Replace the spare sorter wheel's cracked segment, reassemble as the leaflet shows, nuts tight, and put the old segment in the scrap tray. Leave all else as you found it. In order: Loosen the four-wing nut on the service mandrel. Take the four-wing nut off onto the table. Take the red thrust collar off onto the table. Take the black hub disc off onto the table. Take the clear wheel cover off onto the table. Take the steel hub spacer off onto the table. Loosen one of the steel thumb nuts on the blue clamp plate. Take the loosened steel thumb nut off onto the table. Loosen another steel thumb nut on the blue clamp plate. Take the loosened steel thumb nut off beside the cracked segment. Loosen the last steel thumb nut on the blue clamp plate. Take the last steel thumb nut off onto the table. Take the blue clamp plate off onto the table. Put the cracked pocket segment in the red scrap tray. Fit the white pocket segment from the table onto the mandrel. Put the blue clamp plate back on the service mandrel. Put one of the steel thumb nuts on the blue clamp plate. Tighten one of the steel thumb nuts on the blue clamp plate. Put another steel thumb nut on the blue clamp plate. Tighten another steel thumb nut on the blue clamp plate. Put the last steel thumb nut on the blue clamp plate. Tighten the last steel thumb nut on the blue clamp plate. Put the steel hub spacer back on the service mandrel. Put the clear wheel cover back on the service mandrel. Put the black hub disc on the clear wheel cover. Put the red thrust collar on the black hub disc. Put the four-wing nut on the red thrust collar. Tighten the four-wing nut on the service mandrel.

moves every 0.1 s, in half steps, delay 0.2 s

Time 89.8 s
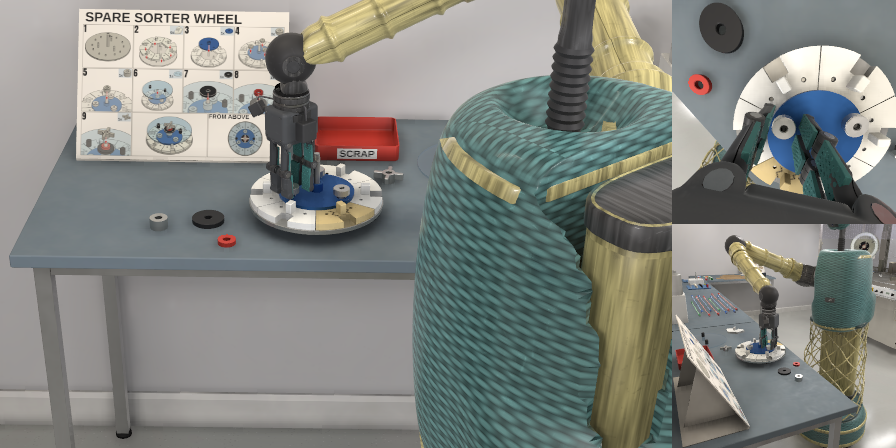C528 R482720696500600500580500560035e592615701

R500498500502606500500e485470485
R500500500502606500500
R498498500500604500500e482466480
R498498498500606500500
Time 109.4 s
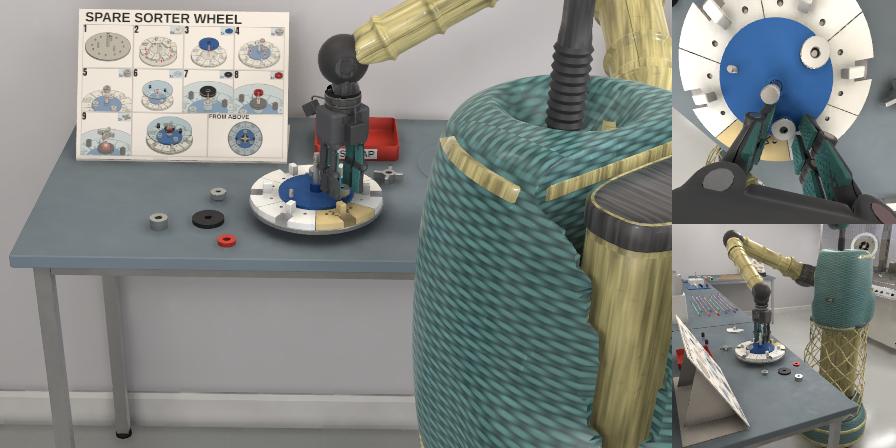C528 R504720696500600500588500547034e610607699

R500500500500606500500e481468484
R500500498502606500500
R498498498502608500500e476464480
R498498500500608500500
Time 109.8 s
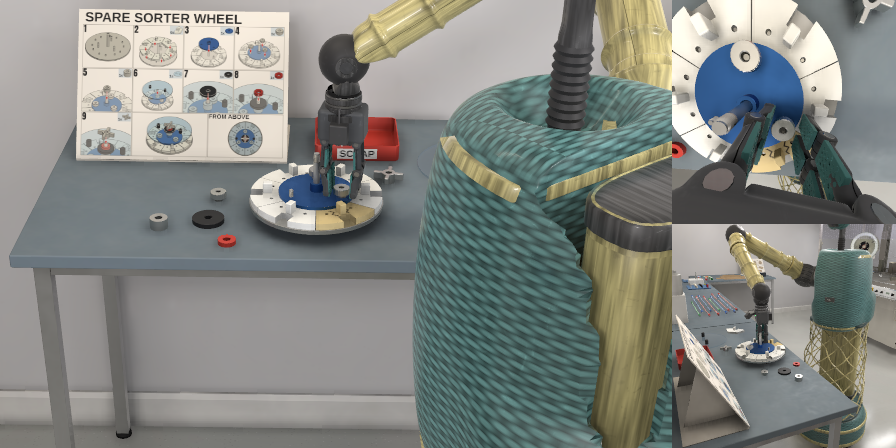C528 R504720696500600500595500470034e607601696

R500498500500608500500
R500498500500610500500e464456469
R498498498500610498500e464458469
R500500500500612498500
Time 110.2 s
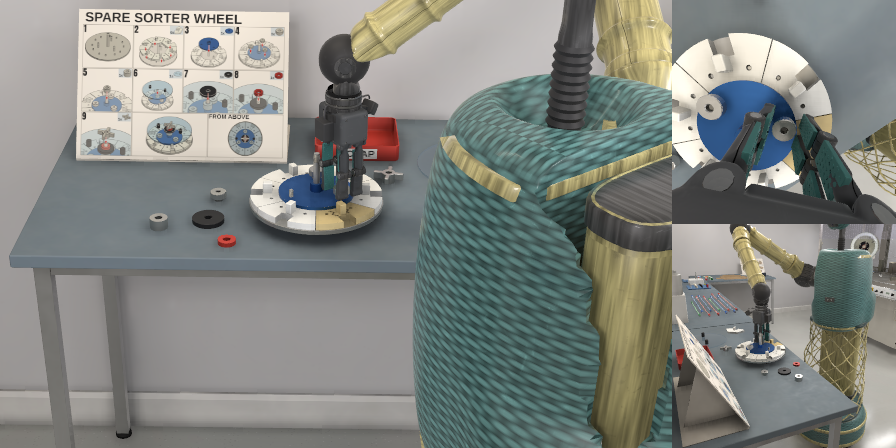C528 R504720696500600500544500410034e601592691

R500500500502614500500e453452460
R500498498502616500500
R500498498502616500500
R498498500500616498500e440456449
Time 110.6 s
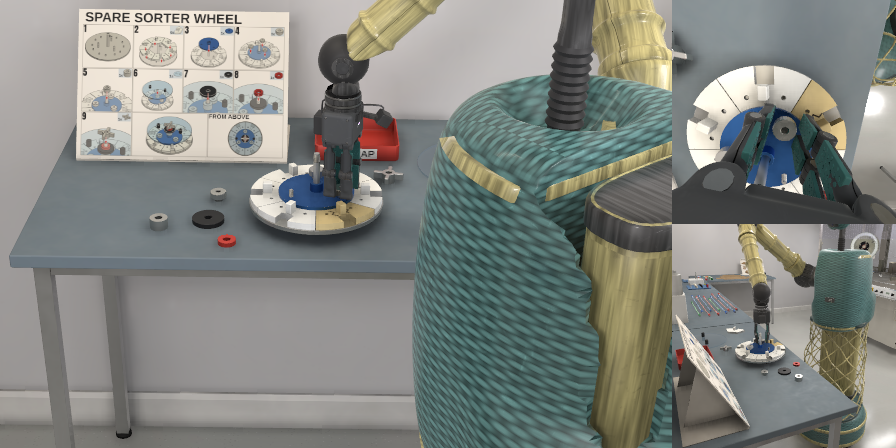C528 R504720696500600500461500408034e592582683

R498500500500616500500
R500500500502616500500e436464445
R502498498502616500500
R500498500500616500500
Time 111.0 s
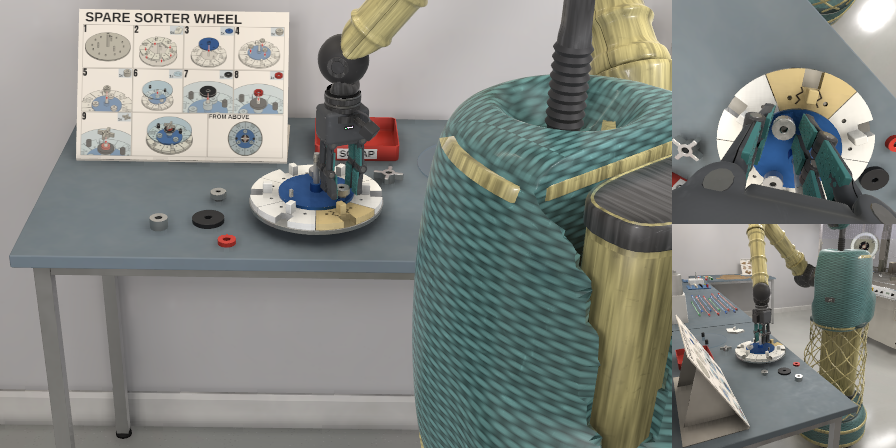C528 R504720696500600500405500470034e579572672

R498498500500614500500
R498500500500616498500e433482442
R498500500500614498500
R500498500502616500500
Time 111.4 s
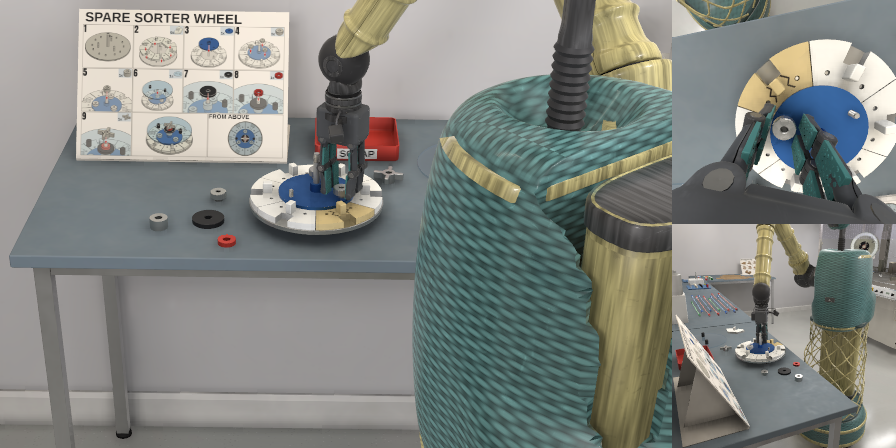C528 R504720696500600500416500554034e564566659

R500498498502614500500e437494441
R500500498500614500500
R500500500500610500500
R500500500502592498500e446504453
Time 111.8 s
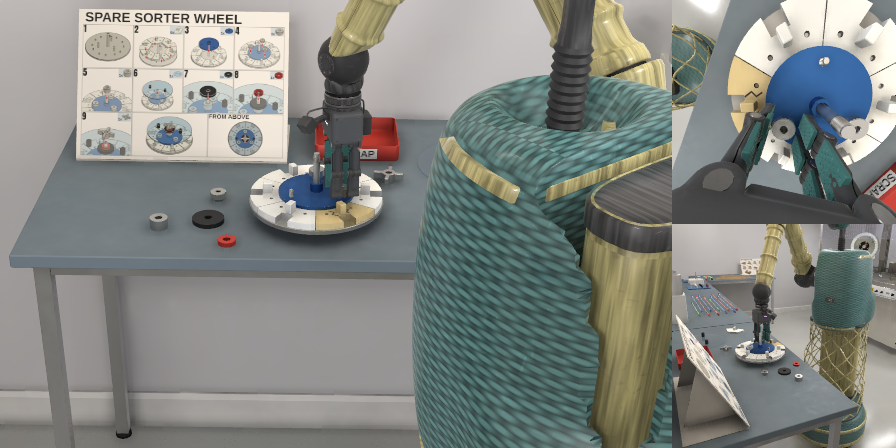C528 R504720696500600500487500599034e550564646

R498500498502566498466
R500500500500534500500
hold
hold
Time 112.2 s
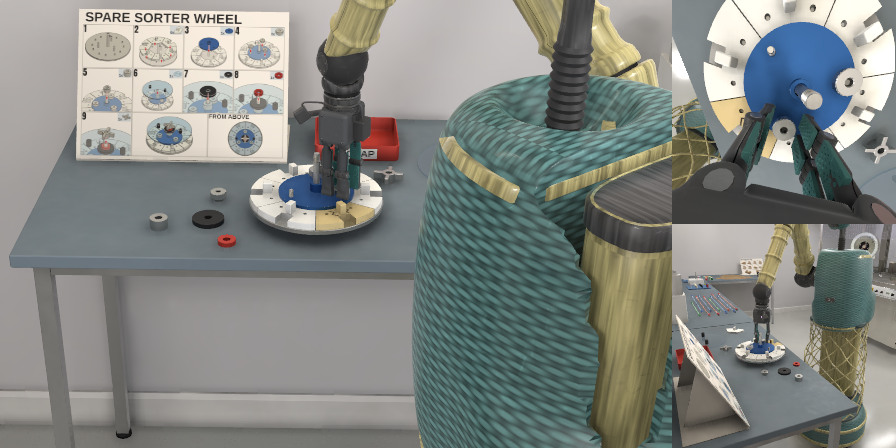C528 R504720696500600500546500589031e539564636

R500500500500496500500
R500500500500476500500
R500500500500450500500
R500500500500418500500
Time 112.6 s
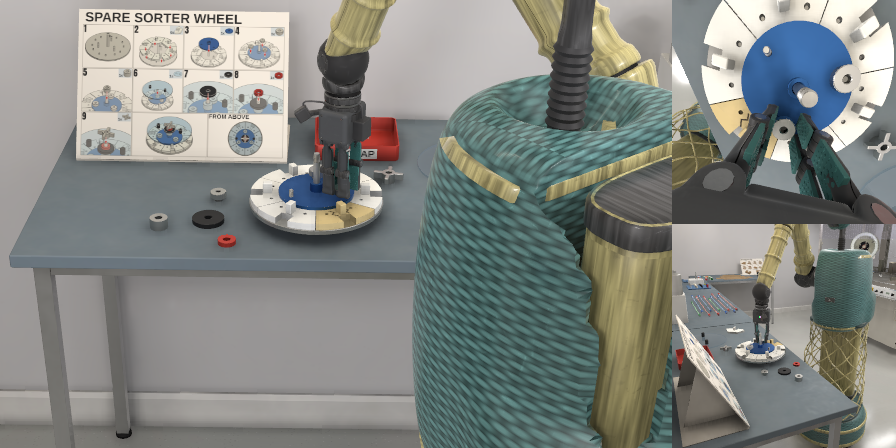C528 R504720696500600500546500589027e539564636

R500500500500396500500
R500500500498386500500e569500560
R500500500498384502500
R500500500498384502500
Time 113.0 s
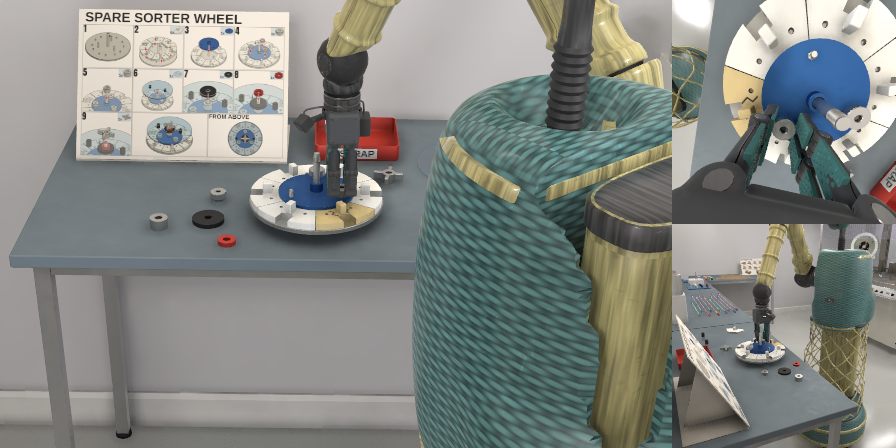C528 R504720696501600500482500598026e546564643

R500500500496384500500e573514566
R500500500496386500500
R500500500496384500500
R500500500496384500500e575530568
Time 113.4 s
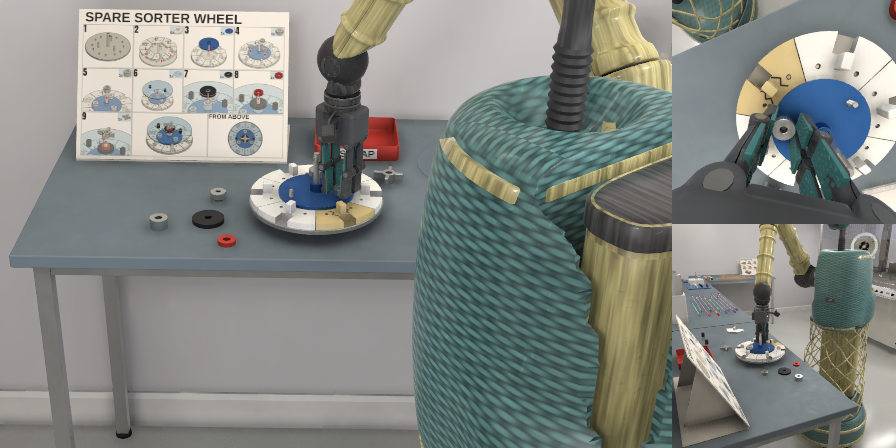C528 R504720696500600501413500550026e561565655

R500500500498384500500
R500500500498384500500e573542568
R500500500498384500500
R500500500498386500500e567550560
